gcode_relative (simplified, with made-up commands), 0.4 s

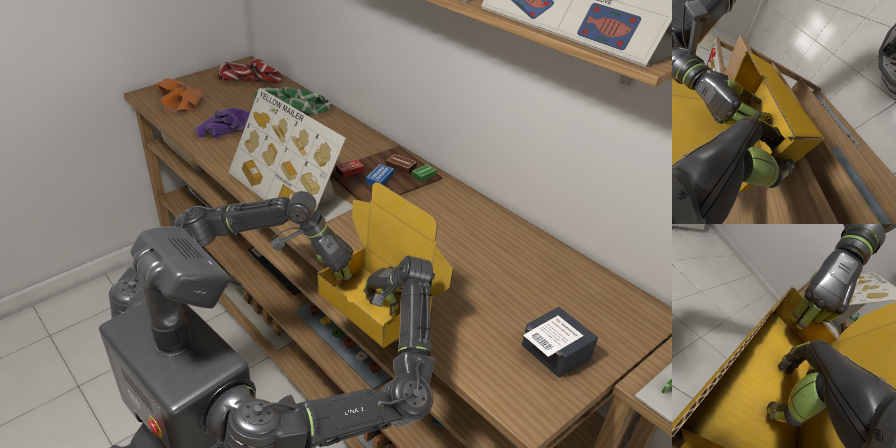R 567 -34 859, 15 1 -99, 2 100 2, 50, tips 15 14 125, 24 78 125, 7 79 125, -10 40 66, -22 39 60. L 542 118 881, 33 19 -92, -3 98 19, 4, tips 17 -41 123, 23 -60 124, 6 -60 123, -10 -42 58, -21 -40 53. Base. Camera -304 -823 2022, 53 59 -61, 74 -67 0

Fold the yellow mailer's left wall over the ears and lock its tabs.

T1 G91 G1 X-0.2 Y-0.1 Z-0.1 A0.0 B0.0 C0.0 S52.2
T1 M100 (thumb) -0.3 0.6 -1.1
T1 M100 (index) 0.2 1.0 -0.6
T2 G91 G1 X0.6 Y1.9 Z1.6 A-3.4 B0.2 C0.0 S0.4
T2 M100 (thumb) 0.0 -0.9 -1.0
T2 M100 (index) 0.1 1.0 -0.6
T2 M100 (middle) -0.3 1.5 -0.3
T2 M100 (ring) 0.1 -0.4 -0.9
T2 M100 (little) -0.6 -1.7 -2.1
